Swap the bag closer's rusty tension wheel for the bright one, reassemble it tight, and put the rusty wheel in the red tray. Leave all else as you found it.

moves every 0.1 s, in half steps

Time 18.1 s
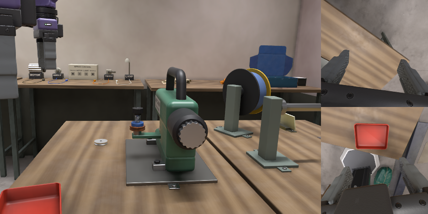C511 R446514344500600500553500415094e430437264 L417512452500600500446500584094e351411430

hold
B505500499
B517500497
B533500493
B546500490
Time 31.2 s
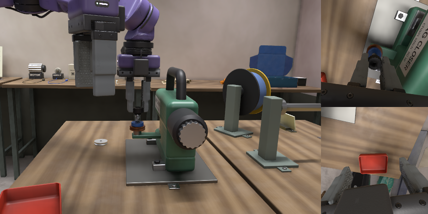C511 R474514355500600500549500413094e455437277 L486534414500600500597500525026e411462447

L500500500500336500500e501472488
L500500500500338500500
L500500500500338500500
L500500500500338500500e503472482
L500500500500336500500
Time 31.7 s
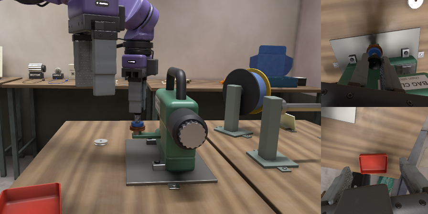C511 R474514355500600500549500413094e454437277 L486534414500600500508500600026e411456444

L502500500500336500500
L502500500500338500500e502476476
L502500500500338500500
L501500502500338500500
L501500502500338500500e501478473
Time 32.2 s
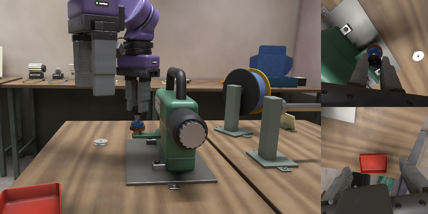C511 R474514355500600500549500413094e455437277 L486534414500600500414500550026e411451439

L500500502500338500500
L500500502500338500500
L500500502500340500500e502482469
L500500502500350500500
L500500502500392500500
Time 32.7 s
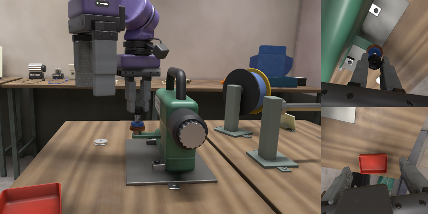C511 R474514355500600500549500413094e454437277 L486534414500600500411500455026e411446434

L500500502500438500500
hold
hold
hold
hold
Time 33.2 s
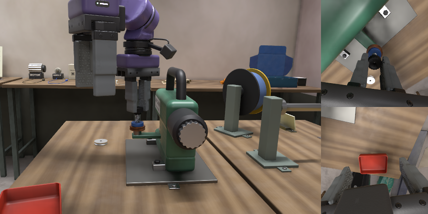C511 R474514355500600500549500413094e454437277 L487534414500600500426500433026e411446432

L500500502500526500510
L500500502500554500500
L500500500500594500500
L498500500500626500500e502518532
L500500500500648500500
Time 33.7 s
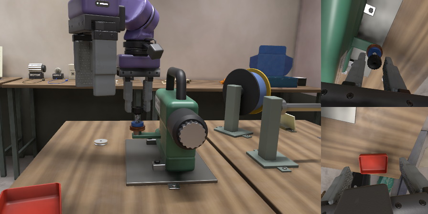C511 R474514355500600500549500413094e455437277 L486534414500600500402500479036e411447434

L500498500500658500500
L500500500500662500500
L500500500500662500500e501526529
L500500500500662500500
L500500500500662500500
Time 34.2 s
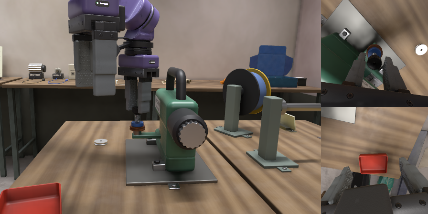C511 R474514355500600500549500413094e455437277 L486534414500600500438500579036e411452440

L500498502500662500500e499530527
L500500502500662500500
L500500502500662500500
L500500502500662500500e499530518
L500500500500662500500
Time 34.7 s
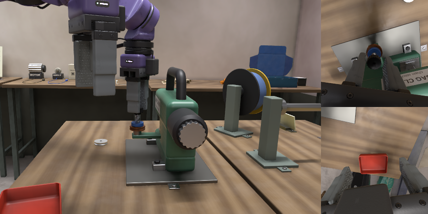C511 R474514355500600500549500413094e454437277 L486534414500600500544500590036e411457445

L500500500500662500500e498532516
L500500500500662498500
L500500502500662498500
L500500500500662500500e497532512
L500500500500662500500
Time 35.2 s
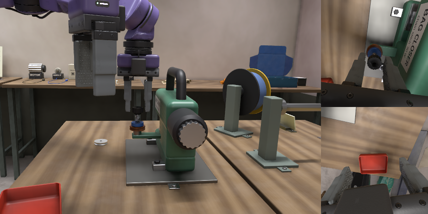C511 R474514355500600500549500413094e455437277 L486534414500600500600500500036e411463448

L500500500500662500500
L500500500500662500500e498528508
L500500500500662500500
L500500500500662500500e497532503
L500500500500660500500
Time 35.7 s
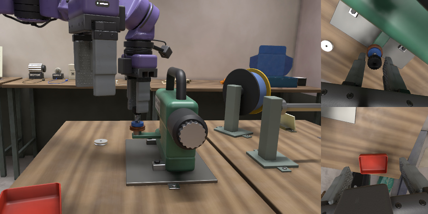C511 R474514355500600500549500413094e454437277 L486534414500600500543500410036e411469449

L500500500500650500500
L500502502500608500500
L500500502500562500500
hold
hold
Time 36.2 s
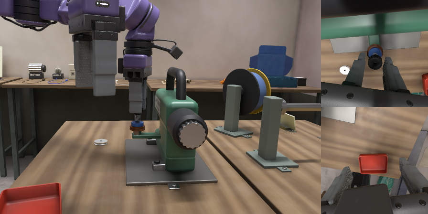C511 R474514355500600500549500413094e455437277 L486534414500600500486500401036e411471449

hold
hold
hold
L500500500500474498465e499504504
L500500498500446498500
L500498500500404500500
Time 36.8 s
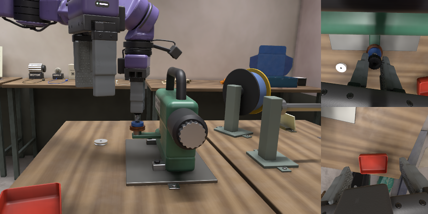C511 R474514355500600500549500413094e455437277 L486534414500600500496500400026e411471449

L500498500500374500500e503482497
L500498500500352500500
L500498500500342500500
L500498500500338500500e501474496
L500498500500338500500
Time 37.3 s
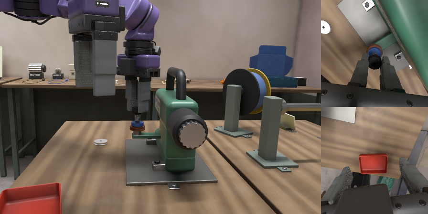C511 R474514355500600500549500413094e455437277 L486534414500600500586500450025e411467449

L500498500500338500500
L500498500500338500500e502474492
L500498500500338500500
L500498500500338500500
L500498500500338500500e501470488
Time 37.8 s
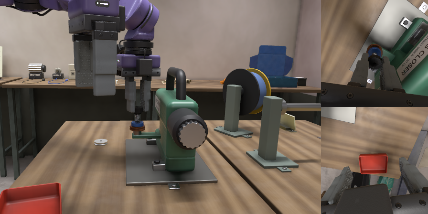C511 R474514355500600500549500413094e455437277 L486534414500600500583500556025e411461447

L500498500500336500500
L500498500500336500500e500472485
L500498500500336500500
L500498500500338500500
L500498500500338500500e501474480
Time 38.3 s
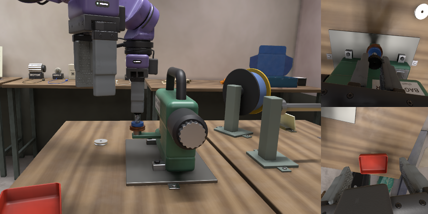C511 R474514355500600500549500413094e454437277 L486534414500600500485500599025e411455444

L500498500500338500500
L500498500500338500500
L500498500500338500500e498474477
L500496500500338500500
L500494500500338500500
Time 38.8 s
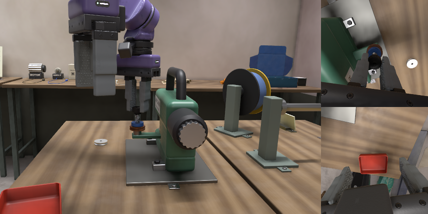C511 R474514355500600500549500413094e454437277 L486534414500600500405500530025e411450439

L500494500500338500500
L500492500500340500500e497478470
L500492500500350500500e497480472
L500492500500392500500e496486483
L500492500500438500500
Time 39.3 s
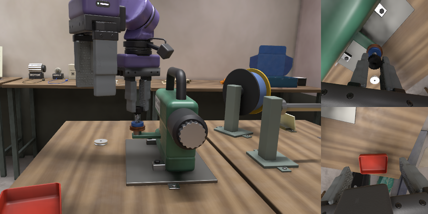C511 R475514355500600500549500413094e454437277 L486534414500600500421500438025e411446433

hold
hold
hold
hold
L500492500500526500510
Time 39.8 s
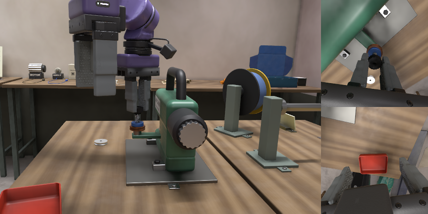C511 R474514355500600500549500413094e454437277 L486534414500600500426500433025e411446432

L500492500500554500500
L498494500500596500500
L496502499500626502500
L498504501500648502500e500522533
L500502502500658500500
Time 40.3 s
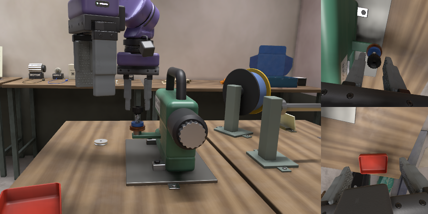C511 R474514355500600500549500413094e454437277 L486533414500600500400500500035e411447435

L500502502500662500500
L500500500500662500500e500528531
L500500500500662500500
L500500500500662500500
L500502502500662500500e500530525
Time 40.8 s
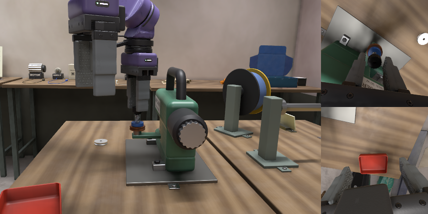C511 R474514355500600500549500413094e455437277 L486533414500600500457500590035e411452442

L500502500500662500500
L500500500500662500500
L500500500500662500500e499534520
L500500500500662500500
L500502500500662500500
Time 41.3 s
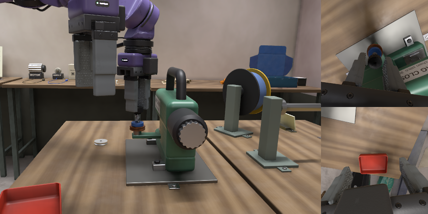C511 R474514355500600500549500413094e454437277 L486533414500600500563500578035e411458446

L500500502500662500500e498528514
L500502500500662500500
L500500500500662500500e499532510
L500500500500662500500
L500500502500662500500
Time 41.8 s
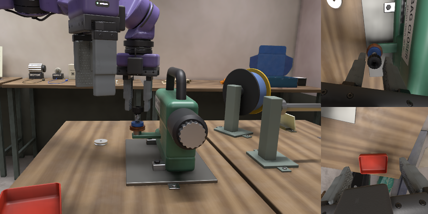C511 R474514355500600500549500413094e455437277 L486533414500600500597500478035e411464448

L500502502500664500500e498530510
L500502500500664500500
L500502500500662500500e497532505
L500500500500660500500
L500500500500648500500
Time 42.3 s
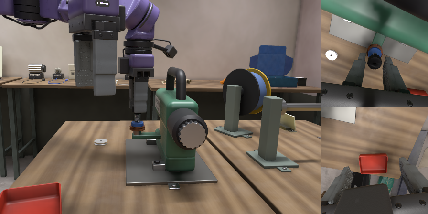C511 R474514355500600500549500413094e454437277 L486533414500600500522500403035e411470449

L500500500498608500500e497520503
hold
hold
L500502502500508500500
L500500500
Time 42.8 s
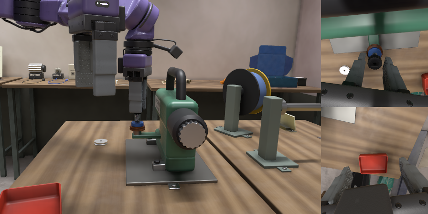C511 R474514355500600500549500413094e455437277 L486534414500600500486500401035e410472449

hold
hold
L498500500500474500465
L498500500500446500500
L498500501500406500500e501484502
L498500500500374500500
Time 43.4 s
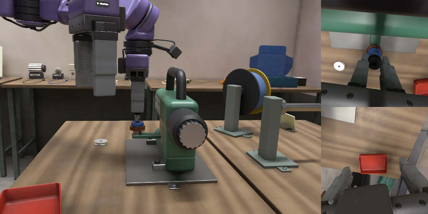C511 R474514355500600500549500413094e455437277 L486534414500600500509500400025e411471449

L498500500500352500500e500478498
L498500500500342500500
L498498500500338500500e503474495
L498498500500338500500
L498498500500338500500e501474494
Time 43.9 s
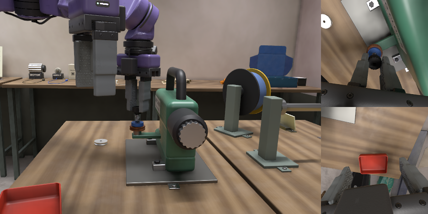C511 R474514355500600500549500413094e455437277 L486534414500600500591500460025e411466449

L500498500500338500500
L500498500500338500500
L500498500500338500500e501470488
L500498500500336500500
L500498500500336500500e502472486
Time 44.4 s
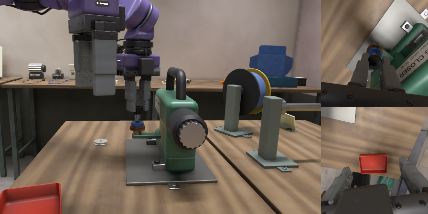C511 R474514355500600500549500413094e454437277 L486534414500600500576500565025e411460447

L500498500500336500500
L500498500500338500500e500474484
L500498500500338500500
L500498500500338500500
L500498500500338500500e501476480
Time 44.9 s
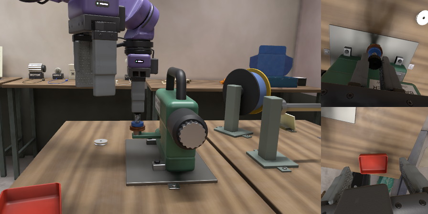C511 R474514355500600500549500413094e454437277 L486533414500600500475500597025e411454443

L500498500500338500500
L500498500500338500500
L500496500500336500500
L500496500500336500500e499474471
L500494500500338500500
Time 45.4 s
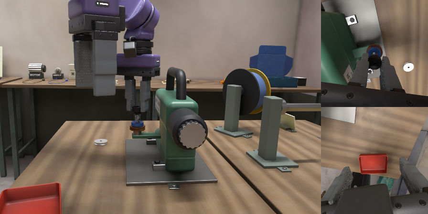C511 R474514355500600500549500413094e455437277 L486533414500600500402500519025e411449437

L500494500500340500500
L500492500500352500500
L500492500500392500500e499488481
L500492500500438500500
hold
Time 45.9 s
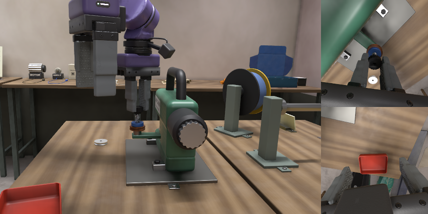C511 R475514355500600500549500413094e455437277 L486533414500600500423500436025e411446433

hold
hold
hold
hold
L498492500500526500511
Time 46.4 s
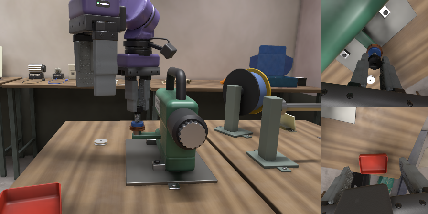C511 R475514356500600500549500413094e454437277 L486533414500600500426500433025e411446433

L498492500500554500500
L498494500500596500500
L498502500500628502500
L500504502500648500500e502522532
L500502502500656500500
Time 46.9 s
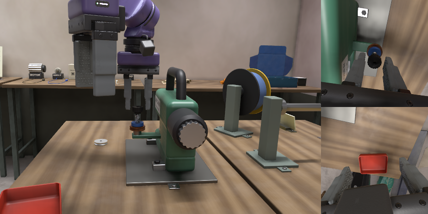C511 R474514355500600500549500413094e455437277 L486532414500600500401500490036e411447436

L498502501500660500500
L498500500500662500500e500528531
L498502500500664500500
L500500500500662500500
L501502502500662500500e500532525
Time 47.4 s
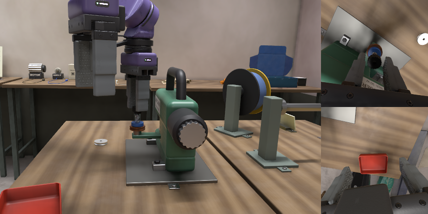C511 R474514355500600500549500413094e454437277 L486533414500600500457500590036e411452442

L500502500500662500500
L500500500500662500500
L500500502500662500500e499534520
L500500500500662500500
L500502500500662500500
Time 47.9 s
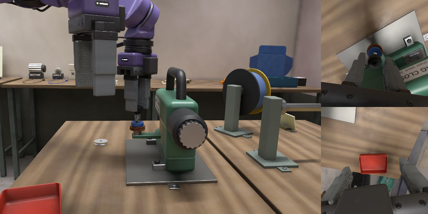C511 R474514355500600500549500413094e454437277 L486533414500600500563500578036e411459446

L500500500500662498500e500530515
L500502500500662498500
L500500500500662500500
L500500502500662500500e500532508
L500500502500662500500
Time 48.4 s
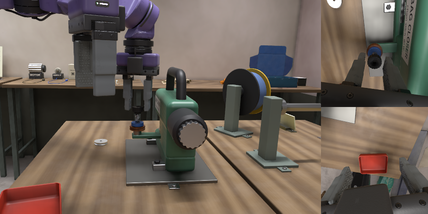C511 R474514355500600500549500413094e455437277 L486533414500600500597500478036e411464448

L500502502500664500500
Re500500500 L500502500500664500500e499530506
L500502500500662500500
L500500500500660500500
L500500500500648500500e498526501
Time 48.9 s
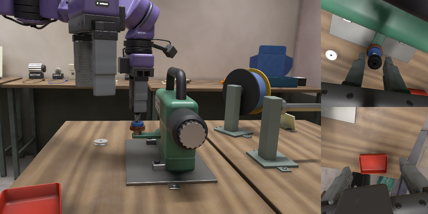C511 R474514355500600500549500413094e454437277 L486533414500600500522500403036e411470449

L500500500500608500500
hold
hold
hold
hold
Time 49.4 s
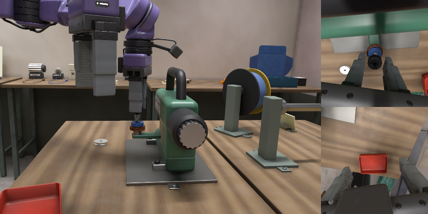C511 R474514355500600500549500413094e455437277 L486533414500600500486500401036e411472449

hold
L498500500500476500464
L498500500500446500500
L500500500500406500500e498486501
L500500500500374500500
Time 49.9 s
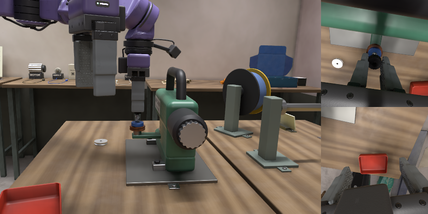C511 R474514355500600500549500413094e455437277 L486533414500600500518500402026e411471449

L500500500500352500500e500478498
L500500500500342500500
L500500500500338500500e498476500
L500500500500338500500
L500500500500338500500
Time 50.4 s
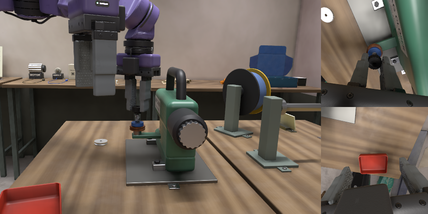C511 R474514355500600500549500413094e455437277 L486533414500600500592500460026e411466449

L500500500500338500500e500470494
L500500500500338500500
L500500500500338500500e502474490
L500500500500338500500
L500500500500338500500e501474488
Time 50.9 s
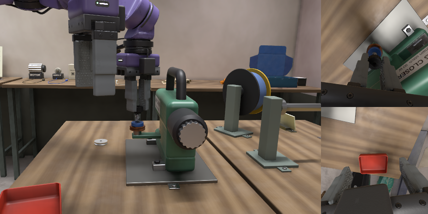C511 R474514355500600500549500413094e455437277 L486533414500600500569500573026e411460447

L500500500500336500500
L500500500500336500500
L500500500500336500500e501472482
L500500500500338500500
L500500500500338500500
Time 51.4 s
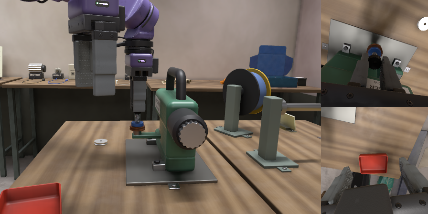C511 R474514355500600500549500413094e454437277 L486533414500600500464500593026e411454443

L498498500500338500500e502474478
L498498500500338500500
L498496500500338500500
L498496500500338500500
L500494500500338500500e499478471
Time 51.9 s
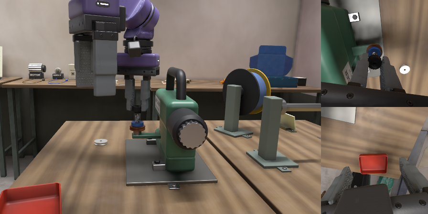C511 R474514355500600500549500413094e454437277 L486533414500600500400500508026e411448438

L500494500500340500500
L500494500500350500500
L500496500500392500500
hold
L500498502500476500500
